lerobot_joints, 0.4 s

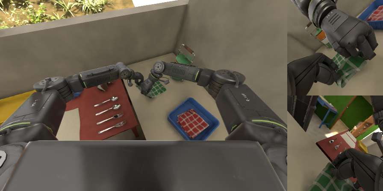R joints 69 25 -93 78 112 -64 -80, 462 -20 920, 0 1 -100, -53 85 1, 0, tips 14 35 103, 19 48 105, 4 47 104, -8 36 47, -18 35 43. L joints 64 31 -87 86 68 -41 -1, 543 31 919, 1 0 -100, -53 85 -1, 0, tips 14 -34 103, 19 -47 105, 5 -45 104, -9 -36 47, -18 -35 42. Torso joints 827. Base. Head 0 60. Camera 122 0 1480, 50 0 -87, 0 -100 0
{"right_j1.pos": 68.9, "right_j2.pos": 24.7, "right_j3.pos": -92.8, "right_j4.pos": 77.8, "right_j5.pos": 111.6, "right_j6.pos": -63.6, "right_j7.pos": -80.5, "right_grip.pos": 0, "right_thumb_x.pos": 13.9, "right_thumb_y.pos": 35.4, "right_thumb_z.pos": 102.6, "right_index_x.pos": 19.3, "right_index_y.pos": 48.2, "right_index_z.pos": 104.8, "right_middle_x.pos": 4.5, "right_middle_y.pos": 46.8, "right_middle_z.pos": 104.4, "right_ring_x.pos": -8.2, "right_ring_y.pos": 35.7, "right_ring_z.pos": 46.8, "right_little_x.pos": -18.1, "right_little_y.pos": 34.8, "right_little_z.pos": 43.0, "left_j1.pos": 63.6, "left_j2.pos": 31.0, "left_j3.pos": -86.5, "left_j4.pos": 86.4, "left_j5.pos": 68.0, "left_j6.pos": -41.0, "left_j7.pos": -1.0, "left_grip.pos": 0, "left_thumb_x.pos": 14.2, "left_thumb_y.pos": -33.9, "left_thumb_z.pos": 103.3, "left_index_x.pos": 19.2, "left_index_y.pos": -47.3, "left_index_z.pos": 105.0, "left_middle_x.pos": 5.2, "left_middle_y.pos": -45.1, "left_middle_z.pos": 104.5, "left_ring_x.pos": -8.8, "left_ring_y.pos": -35.9, "left_ring_z.pos": 46.8, "left_little_x.pos": -18.3, "left_little_y.pos": -35.2, "left_little_z.pos": 42.4, "t1.pos": 827.1, "forward.pos": 0.0, "left.pos": 0.0, "turn_left.pos": 0.0, "pan.pos": 0.0, "tilt.pos": 59.9}

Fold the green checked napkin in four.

{"right_j1.pos": 73.5, "right_j2.pos": 26.8, "right_j3.pos": -91.5, "right_j4.pos": 84.5, "right_j5.pos": 112.6, "right_j6.pos": -64.5, "right_j7.pos": -72.7, "right_grip.pos": 0, "right_thumb_x.pos": 14.4, "right_thumb_y.pos": 47.4, "right_thumb_z.pos": 97.5, "right_index_x.pos": 18.0, "right_index_y.pos": 40.1, "right_index_z.pos": 101.8, "right_middle_x.pos": 4.3, "right_middle_y.pos": 40.3, "right_middle_z.pos": 101.3, "right_ring_x.pos": -8.5, "right_ring_y.pos": 35.1, "right_ring_z.pos": 47.3, "right_little_x.pos": -17.7, "right_little_y.pos": 34.1, "right_little_z.pos": 43.2, "left_j1.pos": 68.2, "left_j2.pos": 33.5, "left_j3.pos": -84.9, "left_j4.pos": 91.6, "left_j5.pos": 72.8, "left_j6.pos": -46.0, "left_j7.pos": -2.7, "left_grip.pos": 0, "left_thumb_x.pos": 14.3, "left_thumb_y.pos": -47.9, "left_thumb_z.pos": 97.3, "left_index_x.pos": 17.9, "left_index_y.pos": -38.5, "left_index_z.pos": 101.6, "left_middle_x.pos": 4.3, "left_middle_y.pos": -39.3, "left_middle_z.pos": 101.2, "left_ring_x.pos": -9.0, "left_ring_y.pos": -36.1, "left_ring_z.pos": 46.5, "left_little_x.pos": -17.7, "left_little_y.pos": -34.4, "left_little_z.pos": 43.1, "t1.pos": 827.3, "forward.pos": 0.0, "left.pos": 0.0, "turn_left.pos": 0.0, "pan.pos": 0.1, "tilt.pos": 59.9}
